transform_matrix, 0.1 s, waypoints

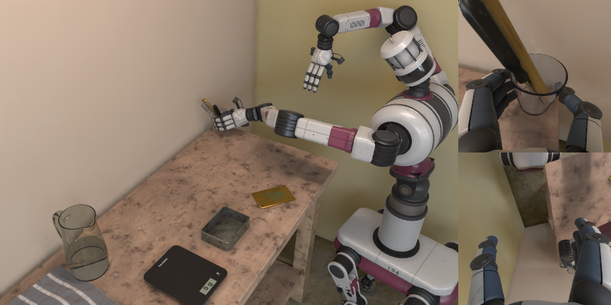R 497 8 304, 0 0 -100, 0 100 0, 126, tips 0 -75 145, 23 74 147, 0 74 147, -23 74 147. L 873 220 63, 87 35 -35, 37 -93 0, 63, tips 0 44 145, 23 -37 147, 0 -37 147, -23 -36 147. Camera -363 1520 1144, 55 -60 -58, -74 -67 0
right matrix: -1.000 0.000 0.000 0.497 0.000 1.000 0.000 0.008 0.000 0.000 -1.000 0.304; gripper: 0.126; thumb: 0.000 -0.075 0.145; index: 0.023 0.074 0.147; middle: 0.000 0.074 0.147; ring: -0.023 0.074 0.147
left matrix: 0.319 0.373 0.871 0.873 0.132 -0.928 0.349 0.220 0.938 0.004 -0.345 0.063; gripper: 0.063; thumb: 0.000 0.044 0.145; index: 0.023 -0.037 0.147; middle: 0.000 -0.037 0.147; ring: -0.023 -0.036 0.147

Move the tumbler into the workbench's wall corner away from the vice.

right matrix: -1.000 0.000 0.001 0.496 0.000 1.000 0.000 0.008 -0.001 0.000 -1.000 0.304
left matrix: 0.317 0.380 0.869 0.873 0.133 -0.925 0.356 0.221 0.939 0.003 -0.344 0.053; gripper: 0.048; thumb: 0.000 0.021 0.141; index: 0.023 -0.024 0.145; middle: 0.000 -0.025 0.145; ring: -0.023 -0.022 0.144
